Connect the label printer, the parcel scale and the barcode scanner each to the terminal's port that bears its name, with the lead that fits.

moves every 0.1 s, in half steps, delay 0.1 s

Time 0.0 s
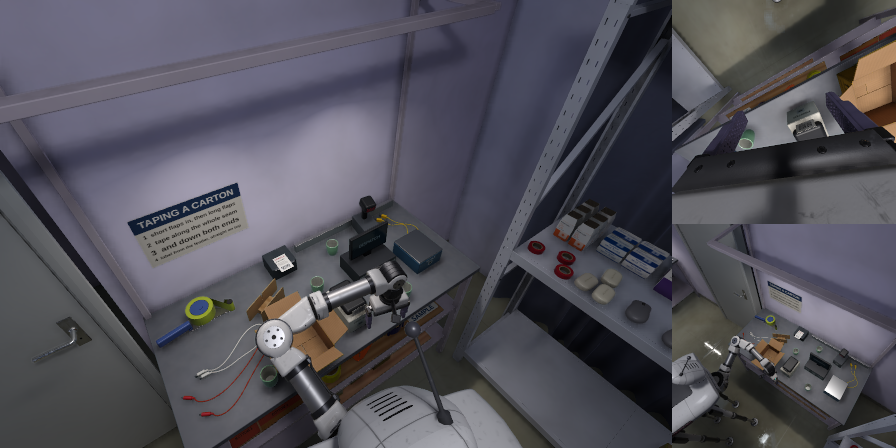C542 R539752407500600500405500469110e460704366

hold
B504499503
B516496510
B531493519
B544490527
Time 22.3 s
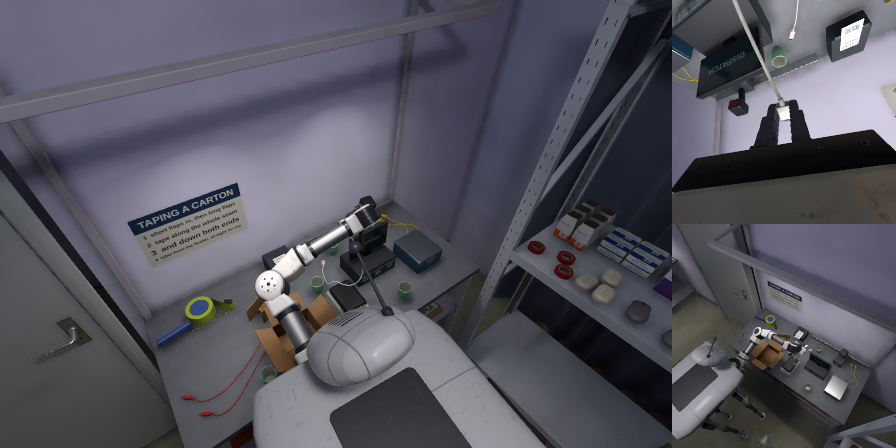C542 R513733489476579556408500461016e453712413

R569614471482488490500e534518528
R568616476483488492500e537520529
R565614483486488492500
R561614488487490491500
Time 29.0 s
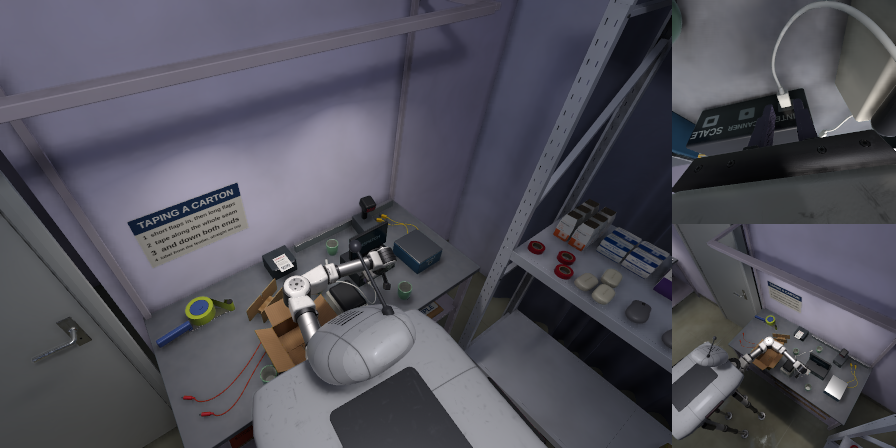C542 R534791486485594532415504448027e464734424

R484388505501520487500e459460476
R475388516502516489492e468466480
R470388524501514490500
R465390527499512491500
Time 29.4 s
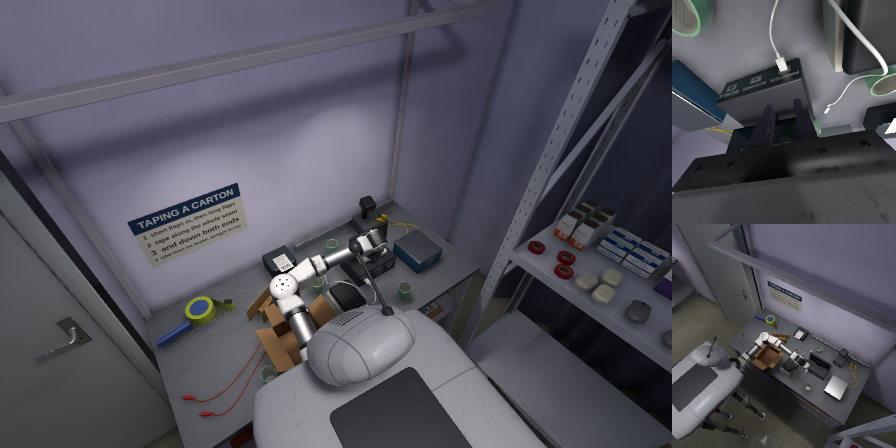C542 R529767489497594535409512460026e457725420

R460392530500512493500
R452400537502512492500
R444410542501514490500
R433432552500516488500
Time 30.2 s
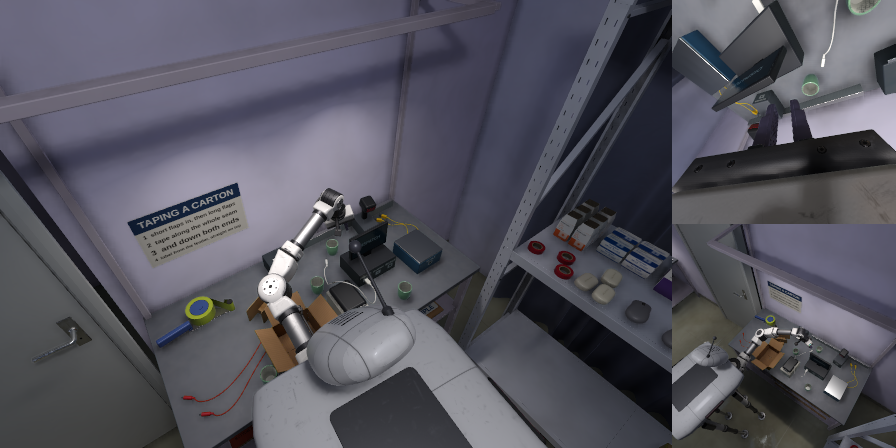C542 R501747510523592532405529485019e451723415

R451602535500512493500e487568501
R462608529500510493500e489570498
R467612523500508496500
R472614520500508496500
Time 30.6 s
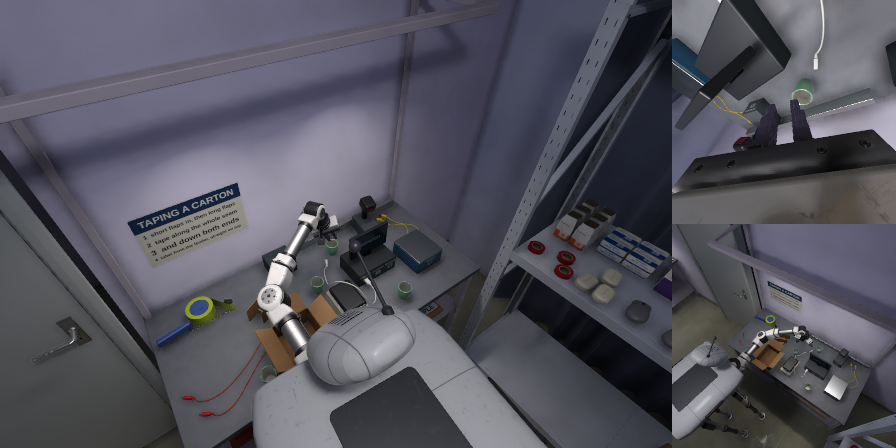C542 R493767515529591530406533491019e449738416

R474612519500508496500
R473610517500506496500
R476604518500506496500
R480586513499506498500
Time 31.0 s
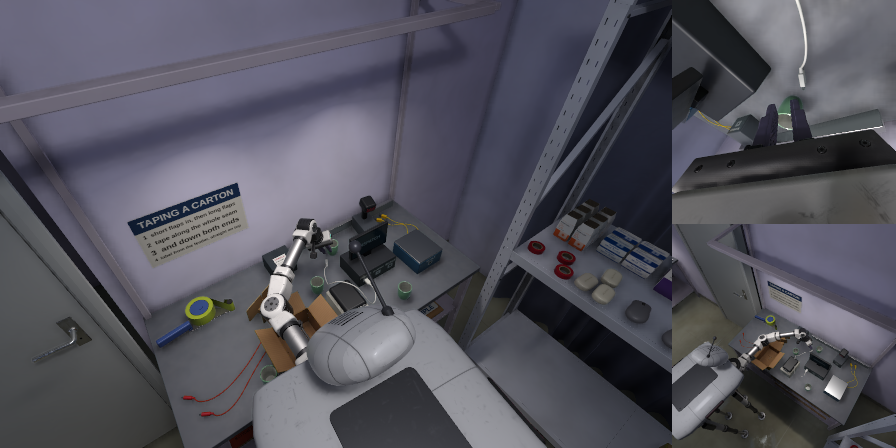C542 R488791520534590528407537496019e451750416

R486560509499504498500
R492534505
R497514502
hold
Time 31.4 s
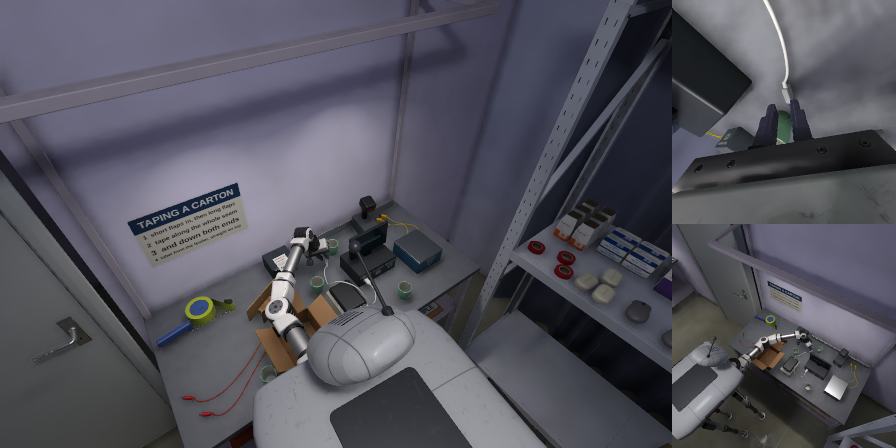C542 R486800521536590527407538497019e453753416

hold
hold
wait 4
Re494474502
R498498501e490458499
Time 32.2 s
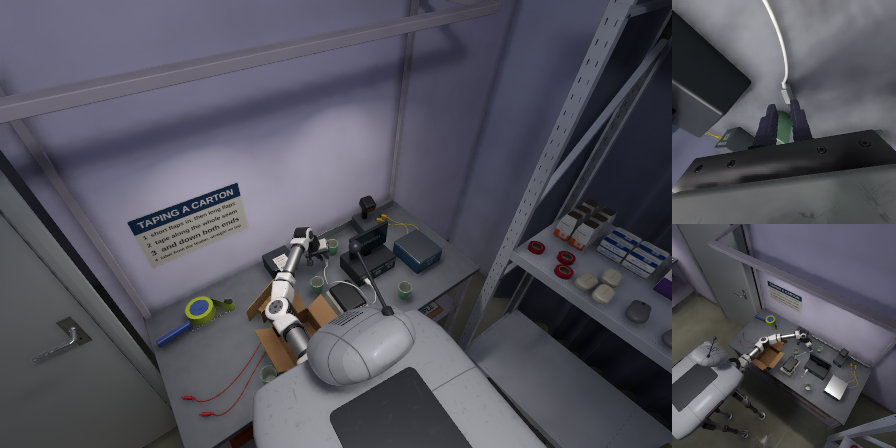C542 R486800521536590527407538497019e452751416

Re492456498
Re496460500
R498498501e498458501
Re498460501
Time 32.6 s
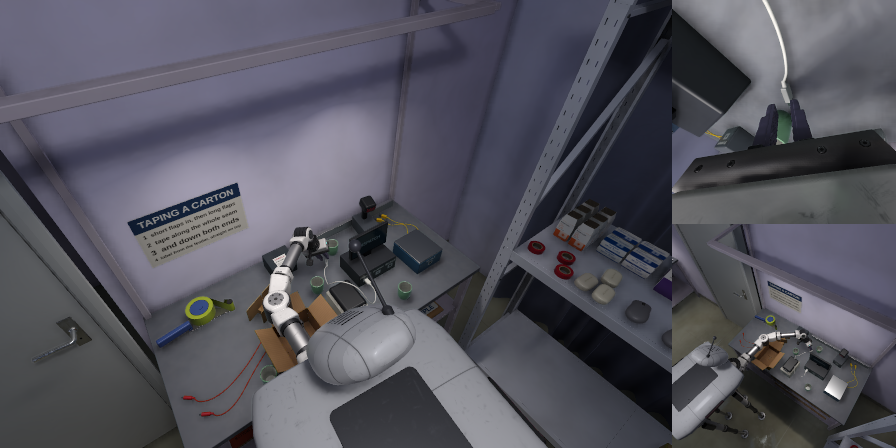C542 R486800521535590527407538497019e451742417

R498498501503500501500e497474499
hold
R500500500500500500500
hold
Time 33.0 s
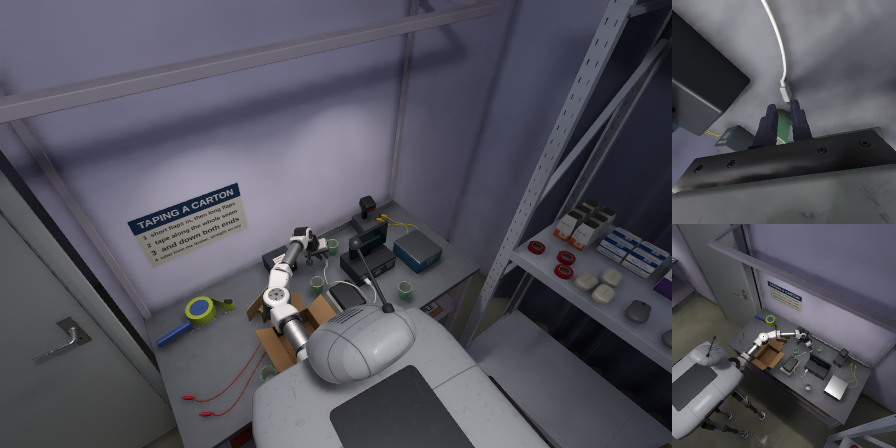C542 R485800521535589527407537497019e451739417

hold
R499512503500494500500
R499528506500488500500
R500534504500490500500
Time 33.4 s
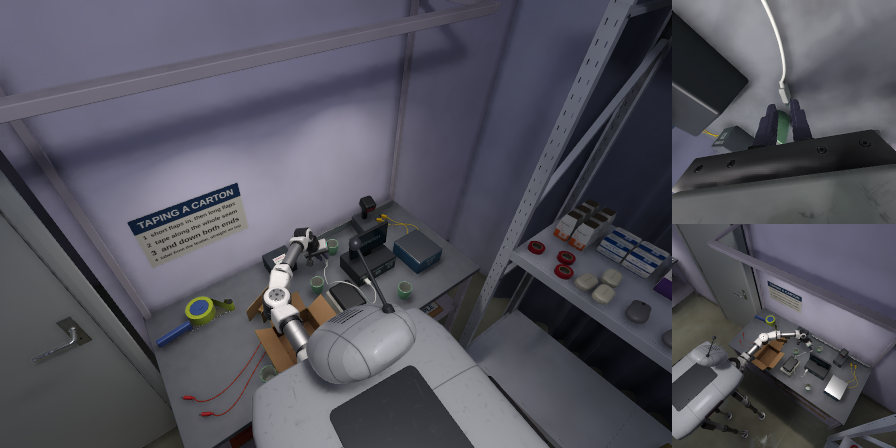C542 R485803522534590529408537493019e451740417

R501530502
R500522500
R500516500
R503510501
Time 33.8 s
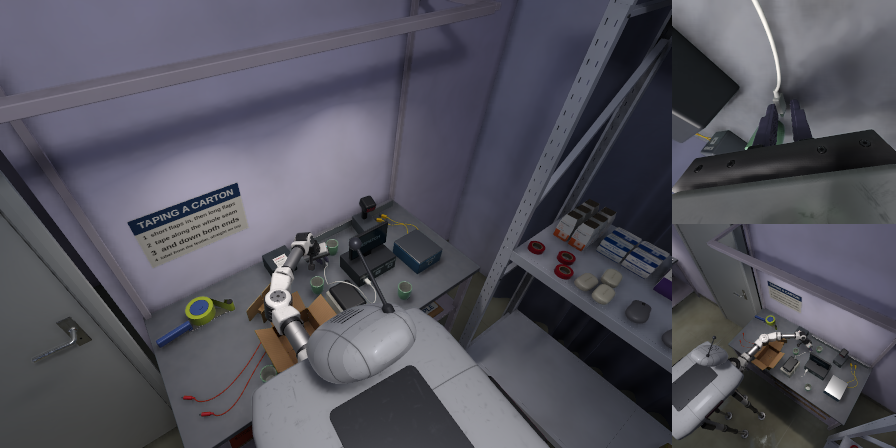C542 R485807522534589530408538491019e451743417

R507508500
R512508500
R514508500
R510510501499500503500
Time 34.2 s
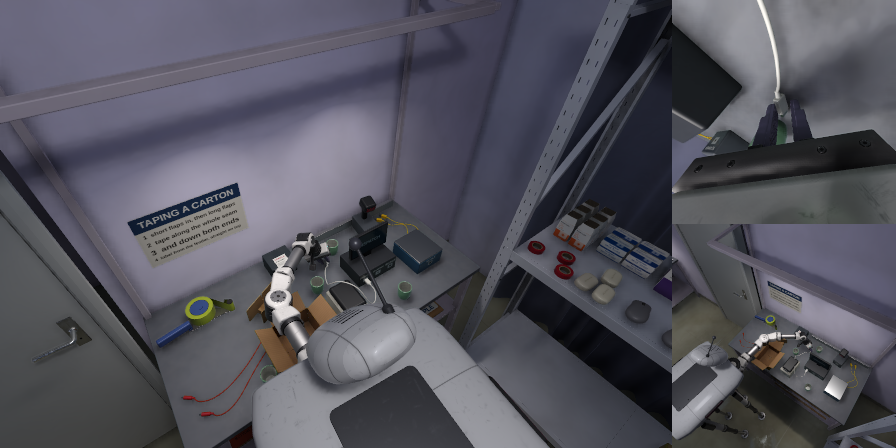C542 R488807522534589530408538491019e452743417

R507512500498500508500
R504510500497500518500
R506502501498500527496
R506500501498500534500
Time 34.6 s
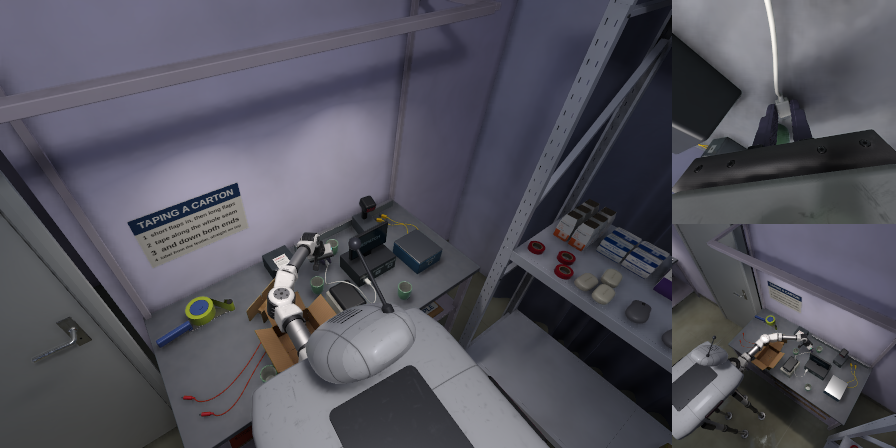C542 R489809522523593528404526491019e455740419

R506500501497500537500
R506500501498500530500
R503498501498500520500
hold
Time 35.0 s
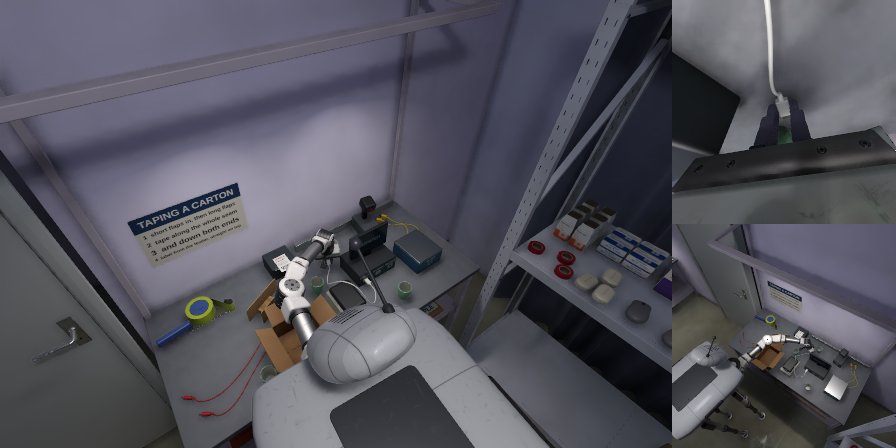C542 R490810522502596526401505491017e462734423

R500500500
hold
hold
R503502501499500506500
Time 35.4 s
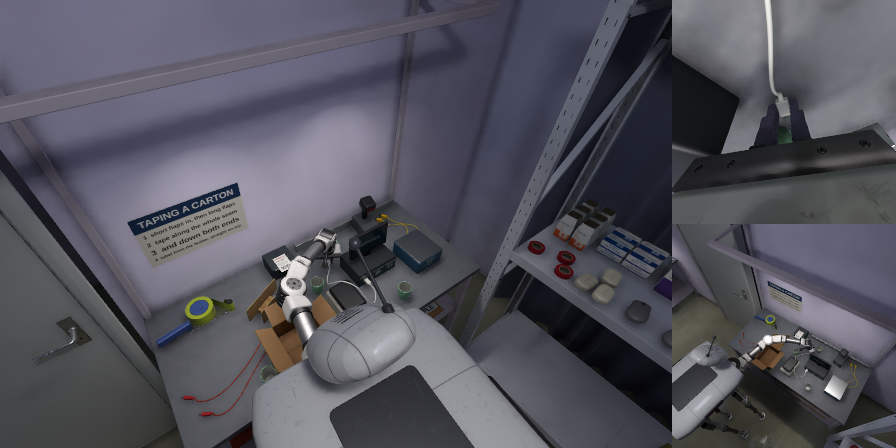C542 R490810522501596526401504491017e462734423

R503506501498500508500
R506512501
R503516501
R503518501
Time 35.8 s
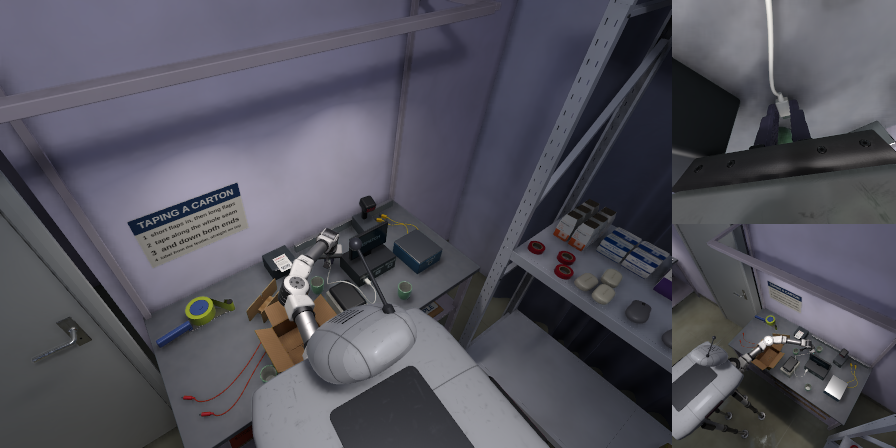C542 R490810522497596526400500490017e464734424

hold
hold
R502496499499500498492
R501470497499500498492
R496428493500496500492
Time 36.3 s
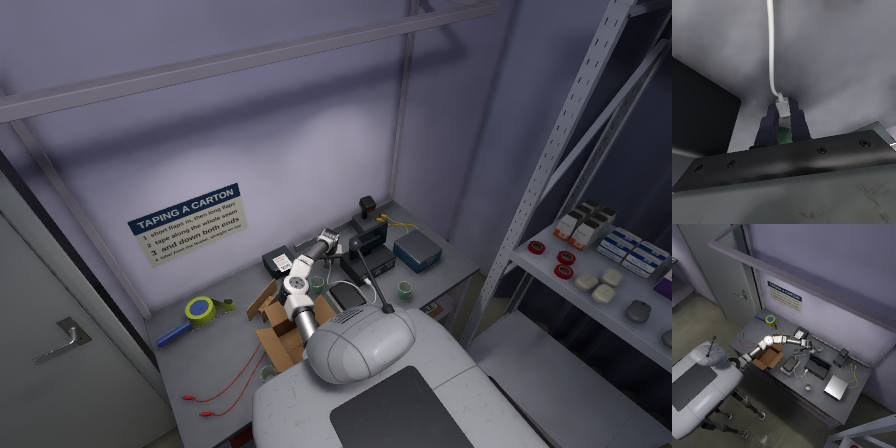C542 R491808522498597526400500490017e463732424

R494398487500492500500
R496386479500490500500
R501388471500490500500
R515390460500490500500
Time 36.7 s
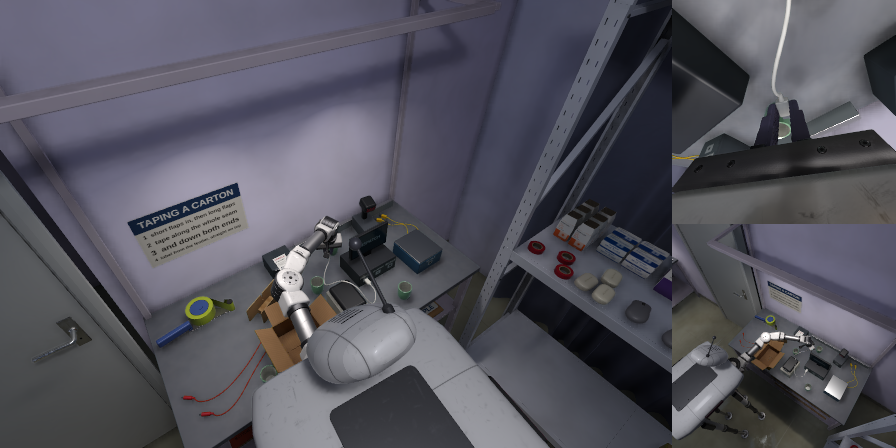C542 R490785518495596526401500484016e459718420

R530396446502488499500
R539408435500488500500
R549420429499490498500e477464472
R561434424499490498500e474496481
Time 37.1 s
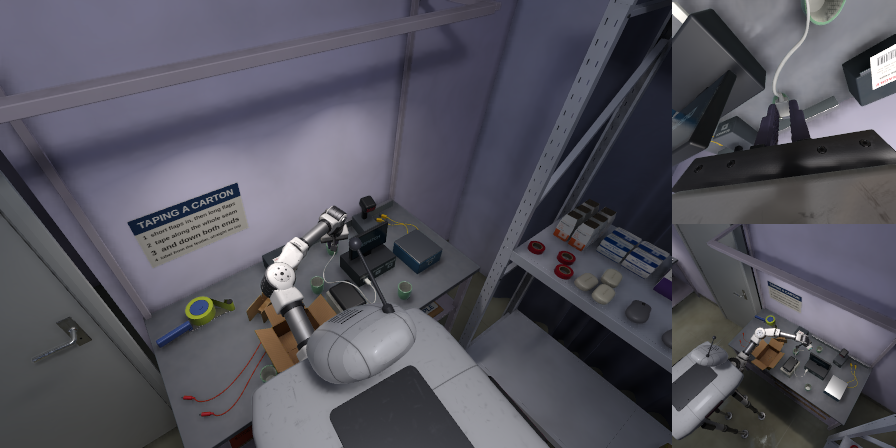C542 R498764504493596527403500476016e454705413

R567448420500490500500e481504488
R575464417500490500500e492510498
R584478416499490498500e503506505
R588494418499490498500e515496509
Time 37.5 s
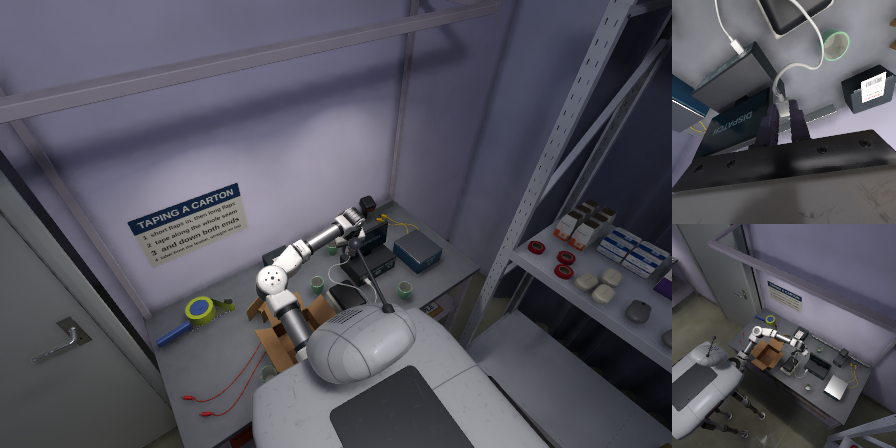C542 R516755484491596526405500468016e452706411

R591504419500490500500
R591514416500490500500e531498519
R590520417500490500500e533520529
R584528419499490498500e538520530
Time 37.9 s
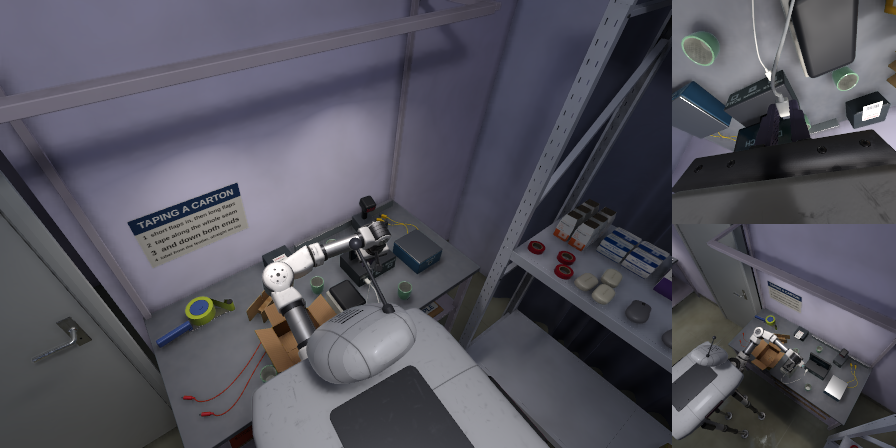C542 R533758469489596527408500461016e458706415

R576536419499490498500e540510527
R550558419500492500500
R522580422500492500500
R502594428500490500500
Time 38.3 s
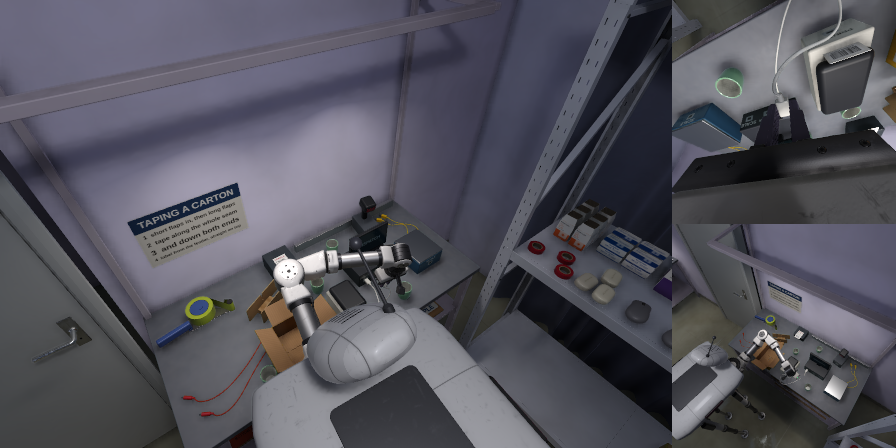C542 R544770451487596526411500455016e463709420

R495596432500490500500
R493594436500492500500
R491586442500492500500
R493564455
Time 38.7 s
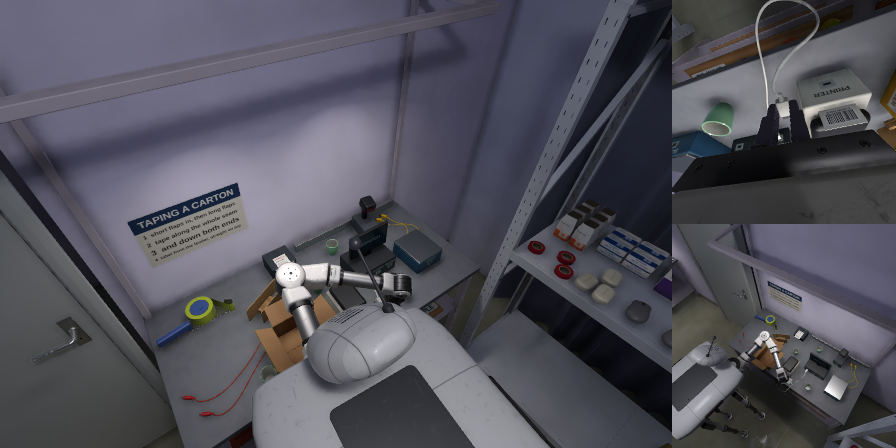C542 R542792436485596525414500448016e463716422

R495542470498496501500
R498520485
R500506496
hold
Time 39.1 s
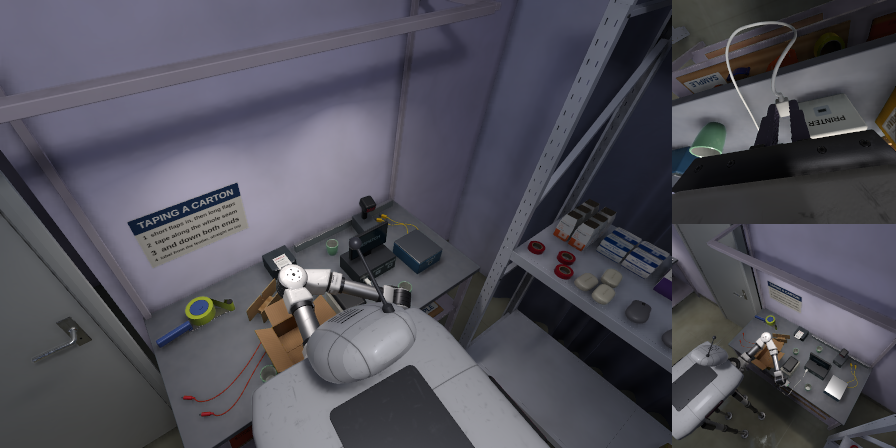C542 R542796433484596525415500447016e464719423

hold
hold
hold
R500500500
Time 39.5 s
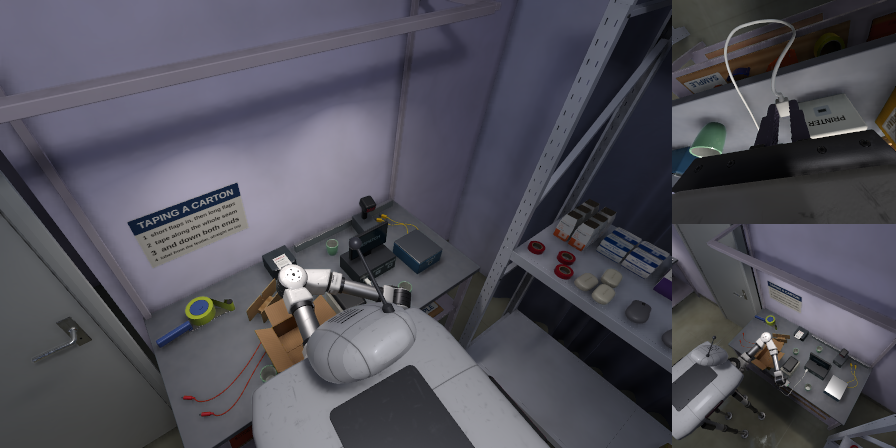C542 R542796433484596525415499447016e464719423

hold
hold
hold
R485504495e482508490
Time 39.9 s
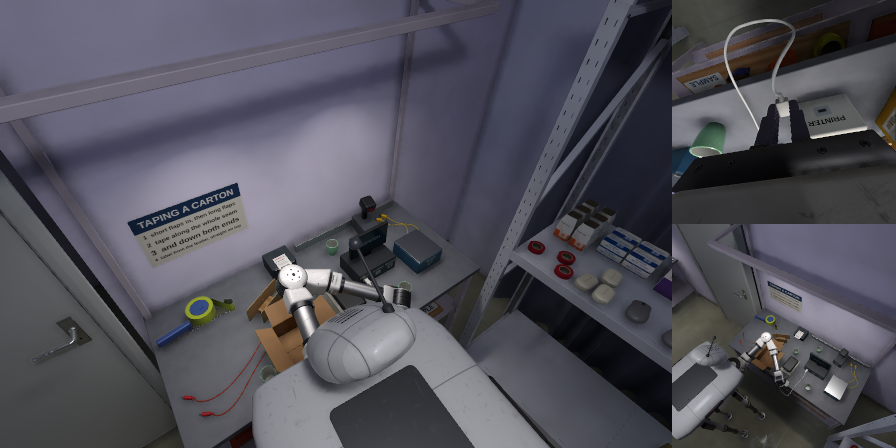C542 R542796433484596525415500447016e464719423

R469508489
R454512487
R445516485
R445524488
